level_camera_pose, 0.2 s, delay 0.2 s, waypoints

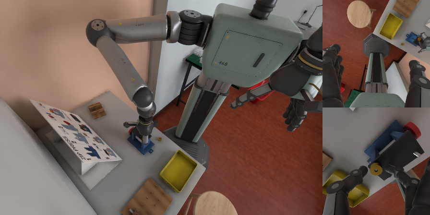R 1 692 385, 0 100 0, -17 0 98, 32, tips 0 -26 145, 23 99 132, 0 24 147, -23 102 129. L 318 285 259, 0 100 0, -96 0 28, 126, tips 0 76 145, 23 -74 147, 0 -74 147, -23 -74 147. Base. Camera 1560, 10 75 65, 99 -13 0
R500673346500600500483500598032t500500500i500500500m500500500r500500500 L579571315500600500404500528126t500500500i500500500m500500500r500500500 B500500500

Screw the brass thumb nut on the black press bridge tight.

R500673346501600500479500598024t500505500i500504497m500494500 L580571315500600500404500528126
